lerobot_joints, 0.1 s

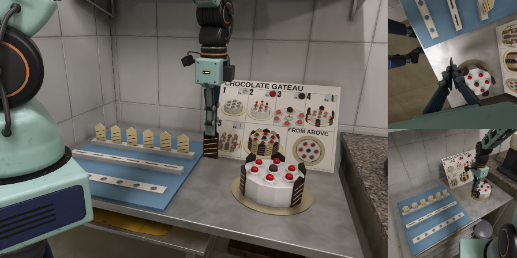R joints 12 25 21 113 -12 43 -102, 473 49 1003, 2 1 -100, 88 48 2, 3. Torso joints 424. Base. Camera -16 -477 1251, 60 73 -33, 78 -63 2
{"j1.pos": 11.6, "j2.pos": 25.0, "j3.pos": 21.0, "j4.pos": 113.2, "j5.pos": -12.1, "j6.pos": 42.8, "j7.pos": -102.1, "grip.pos": 2, "t1.pos": 423.9, "forward.pos": 0.0, "left.pos": 0.0, "turn_left.pos": 0.0}

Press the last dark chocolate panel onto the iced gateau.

{"j1.pos": 16.9, "j2.pos": 27.6, "j3.pos": 19.6, "j4.pos": 108.8, "j5.pos": -12.7, "j6.pos": 44.4, "j7.pos": -108.0, "grip.pos": 0, "t1.pos": 423.9, "forward.pos": -0.1, "left.pos": -0.1, "turn_left.pos": 0.0}
